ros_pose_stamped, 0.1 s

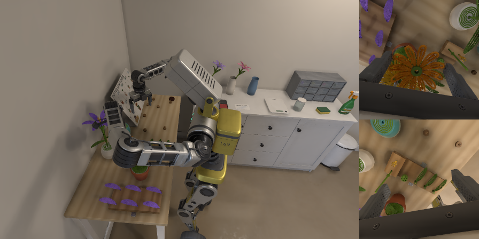R 440 -120 282, 0 0 -100, -58 -81 0, 110. L 453 157 274, 1 1 -100, 40 -92 0, 92. Base. Camera 25 753 1031, 15 -73 -66, -97 -23 4
right_pose: {position: {x: 0.4400, y: -0.1204, z: 0.2817}, orientation: {x: 0.952, y: -0.307, z: 0.001, w: 0.001}}
right_gripper: {position: 0.1099}
left_pose: {position: {x: 0.4532, y: 0.1568, z: 0.2740}, orientation: {x: -0.979, y: -0.206, z: -0.007, w: 0.003}}
left_gripper: {position: 0.0922}
base: {forward: 0.0000, left: 0.0000, turn_left: 0.000}

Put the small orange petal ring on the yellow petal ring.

right_pose: {position: {x: 0.4401, y: -0.1204, z: 0.2816}, orientation: {x: 0.952, y: -0.307, z: 0.001, w: 0.001}}
left_pose: {position: {x: 0.4462, y: 0.1310, z: 0.2710}, orientation: {x: -0.980, y: -0.197, z: -0.002, w: -0.001}}
left_gripper: {position: 0.0920}
base: {forward: -0.0001, left: 0.0000, turn_left: 0.000}
